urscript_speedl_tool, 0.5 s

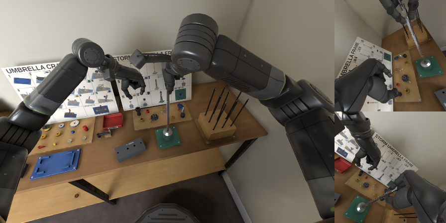R 5 284 359, -2 100 8, -23 -9 97, 0, tips 15 36 124, 16 55 126, 6 45 63, -10 43 56, -22 41 51. L -130 371 429, 0 100 0, -83 0 -56, 20, tips 15 -22 124, 15 -71 125, 6 -44 74, -10 -40 66, -22 -39 60. Base. Head 1 44. Camera 593, 0 74 67, 100 0 0

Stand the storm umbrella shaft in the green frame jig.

speedl(in_tool([-0.001, -0.001, 0.012, 0.00, 0.00, 0.00]), a=5) # right
rq_move(255) # right
set_thumb([0.000, 0.000, 0.000]) # right
set_index([0.000, 0.000, 0.000]) # right
set_middle([0.000, 0.000, 0.000]) # right
set_ring([0.000, 0.000, 0.000]) # right
set_little([0.000, 0.000, 0.000]) # right
speedl(in_tool([0.000, 0.000, 0.000, 0.00, 0.00, 0.00]), a=5) # left
rq_move(202) # left
set_thumb([0.000, 0.000, 0.000]) # left
set_index([0.000, 0.000, 0.000]) # left
set_middle([0.000, 0.000, 0.000]) # left
set_ring([0.000, 0.000, 0.000]) # left
set_little([0.000, 0.000, 0.000]) # left
set_base([0.000, 0.000, 0.000])
set_head([0.00, 0.00])
